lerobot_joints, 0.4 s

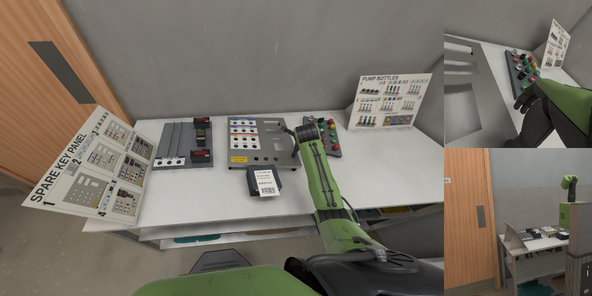R joints 21 31 99 -97 52, 531 -419 71, 2 -1 -100, 54 -84 2, 54, tips 14 10 124, 24 79 125, 6 79 125, -10 40 66. Torso joints 729. Base. Camera 121 -8 621, 65 -7 -76, -10 -99 0
{"j1.pos": 20.5, "j2.pos": 31.0, "j3.pos": 99.1, "j4.pos": -96.6, "j5.pos": 52.3, "grip.pos": 57, "thumb_x.pos": 13.6, "thumb_y.pos": 9.7, "thumb_z.pos": 124.3, "index_x.pos": 23.7, "index_y.pos": 78.8, "index_z.pos": 125.2, "middle_x.pos": 6.3, "middle_y.pos": 79.2, "middle_z.pos": 125.1, "ring_x.pos": -10.0, "ring_y.pos": 40.2, "ring_z.pos": 66.2, "t1.pos": 728.7, "forward.pos": 0.0, "left.pos": 0.0, "turn_left.pos": 0.0}

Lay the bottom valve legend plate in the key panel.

{"j1.pos": 18.2, "j2.pos": 31.7, "j3.pos": 98.6, "j4.pos": -94.2, "j5.pos": 53.5, "grip.pos": 67, "thumb_x.pos": 27.6, "thumb_y.pos": 0.6, "thumb_z.pos": 123.9, "index_x.pos": 23.8, "index_y.pos": 78.4, "index_z.pos": 125.2, "middle_x.pos": 6.3, "middle_y.pos": 79.0, "middle_z.pos": 125.1, "ring_x.pos": -10.0, "ring_y.pos": 39.9, "ring_z.pos": 66.0, "t1.pos": 727.6, "forward.pos": 0.1, "left.pos": 0.0, "turn_left.pos": 0.0}
